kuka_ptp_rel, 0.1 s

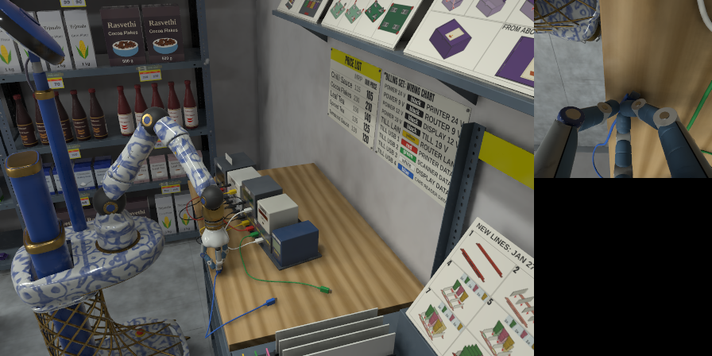R joints 4 31 -51 115 28 44 -32, 335 -312 874, -4 -9 -100, 78 -62 3, 3, tips 0 -13 146, 7 0 145, -6 4 146. Torso joints 478. Base. Camera 6 -1402 1790, 38 80 -46, 90 -44 -2

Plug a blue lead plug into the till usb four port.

PTP_REL {A1 0.91, A2 -0.29, A3 0.58, A4 0.37, A5 0.77, A6 -0.42, A7 -1.02}
GRIP(1.5)
SET_thumb({thumb_x 0.0, thumb_y 1.1, thumb_z -2.3})
